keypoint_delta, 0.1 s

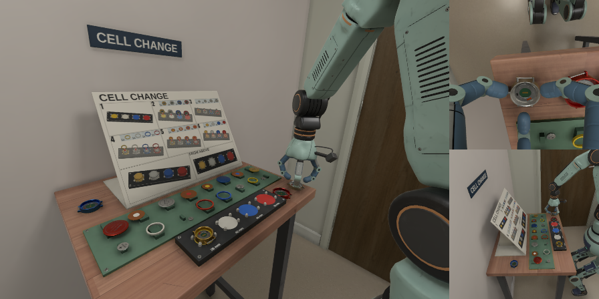R 240 302 595, 0 100 1, -99 0 -16, 46, tips 0 -31 132, 27 16 133, -27 15 133. Base. Camera 1179, 1 31 95, 100 -3 0

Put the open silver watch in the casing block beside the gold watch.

R499508500505501500496501500t500500500i499500500m500500500 B500500500
